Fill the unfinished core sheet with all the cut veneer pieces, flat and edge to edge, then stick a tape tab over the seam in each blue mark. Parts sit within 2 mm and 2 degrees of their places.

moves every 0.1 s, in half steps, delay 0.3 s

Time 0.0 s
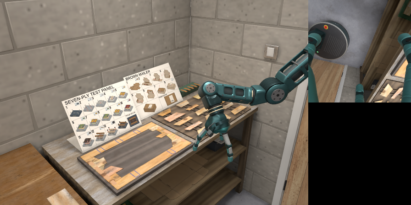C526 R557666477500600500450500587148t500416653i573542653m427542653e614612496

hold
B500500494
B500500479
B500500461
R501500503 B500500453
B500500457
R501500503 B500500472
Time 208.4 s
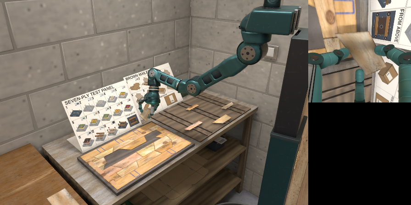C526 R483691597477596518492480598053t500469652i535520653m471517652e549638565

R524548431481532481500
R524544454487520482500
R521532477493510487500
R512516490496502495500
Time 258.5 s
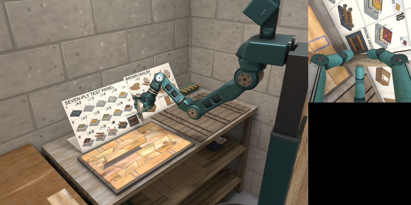C526 R469686599451580534523474594032t500477652i521512652m478513653e549667563

R459512396464530491500
R459512396467532490500
R459512396471536487500
R460512399472540484500
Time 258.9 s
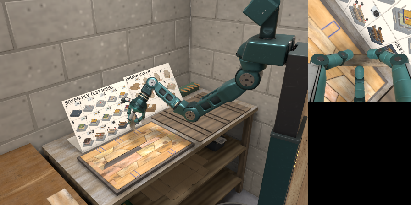C526 R459689576460590519542499591032t500477652i521512652m478513653e543666556

R462514399475542483500
R461518401480542483500
R461524401482546482500
R462528404487548482500
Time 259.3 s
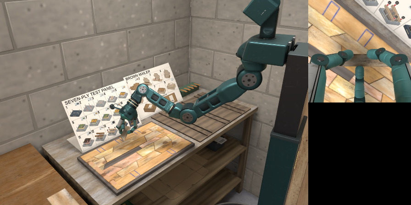C526 R450692550476597506568513572032t500477652i521512652m478513653e535662543

R464530412491546482500
R470532422495542484500
R484532447497532487500
R498528474500518491500
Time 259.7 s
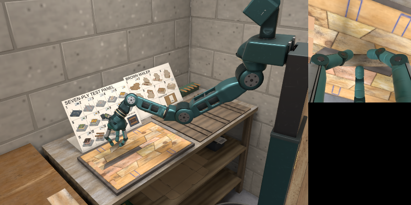C526 R442698529491600500590508543032t500477652i521512652m478513653e527652532

R502516492500508496500
hold
hold
hold
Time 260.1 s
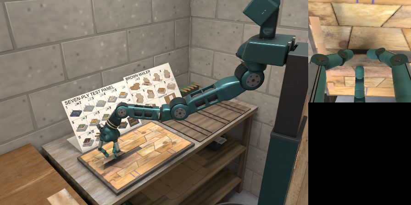C526 R440704519501600499597499525032t500477652i521512652m478513653e522645526

hold
hold
R499500502
hold
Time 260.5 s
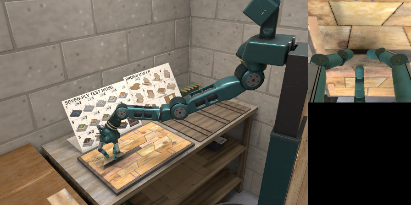C526 R440704519501600499597500524032t500477652i521512652m478513653e523645526

R499500502
hold
hold
R503502499
R505504498
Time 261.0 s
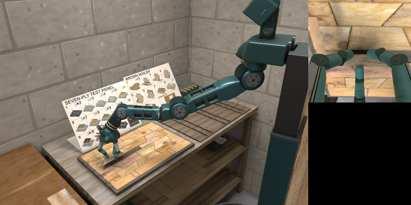C526 R440704519500600499597500524032t500477652i521512652m478513653e522644526

R505508498501498498500
R502510496
R501514498
R500516500
R500514500
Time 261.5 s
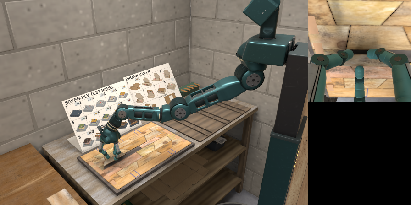C526 R440705519501600499597499525032t500477652i521512652m478513653e523645526

R500508500
R500506500
hold
Rt500498500i501500500m501500499
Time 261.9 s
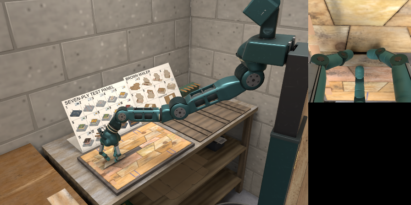C526 R440708519501600499597499525032t500477652i521512652m478513653e522645526

Rt500495500i503502500m498501500
Rt500493500i504503500m496502500
hold
Rm497502500
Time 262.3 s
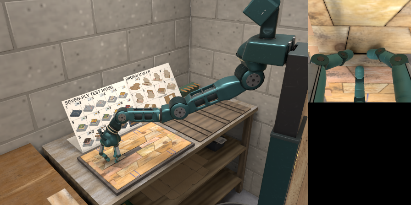C526 R440709519501600499597499525032t500477652i521512652m478513653e522644526

R502498501
R500492500
R500484500
R500472500
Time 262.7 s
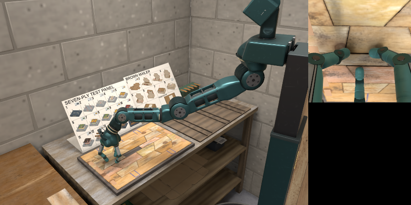C526 R440709519501600499597499525043t500470652i526515652m475515653e523645526

R502466501
R500464500
R500468500
R500478500
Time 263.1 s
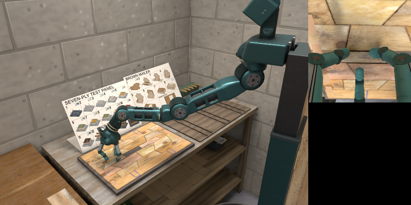C526 R440705519501600499597499525043t500470652i526515652m474515653e523646526

R500486500
hold
R500496500
hold
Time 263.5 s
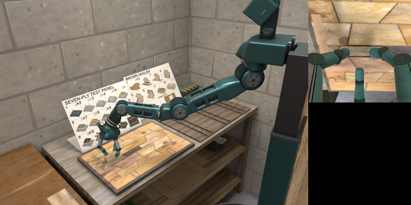C526 R440699519501600499597499525043t500470652i526515652m474515653e523645526

hold
hold
R512498511t500494500i505503500m495503500
R526496524500502500500t500490500i509505500m491505500
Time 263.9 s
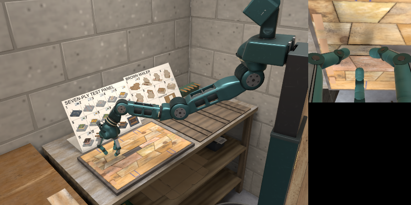C526 R440698519501600499597499525043t500470652i526515652m474515653e523645526

R547498544500504500500
R563498561500506500500
R575500572500506500500
R581498580501508498500
